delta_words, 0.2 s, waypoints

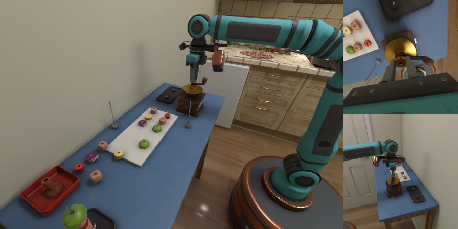R 116 299 714, 1 100 0, 53 0 85, 27. Camera 475, 2 59 81, 100 -3 0

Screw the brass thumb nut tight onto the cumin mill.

R down 10 close 10
